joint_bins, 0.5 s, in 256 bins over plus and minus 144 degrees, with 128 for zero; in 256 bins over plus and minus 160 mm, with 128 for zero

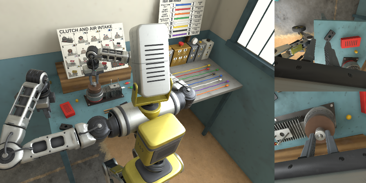R joints 96 -8 -87 55 -87 95 67, 489 84 906, 0 0 -100, 6 100 0, 25. L joints 113 90 -85 124 -73 114 -67, 285 375 977, 0 0 -100, 97 -26 -1, 23. Torso joints 304. Base. Camera -381 362 1696, 60 -42 -68, -49 -87 10

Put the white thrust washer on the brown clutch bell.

128 128 128 128 128 128 128 90 128 128 128 128 128 128 128 53 128 128 128 128
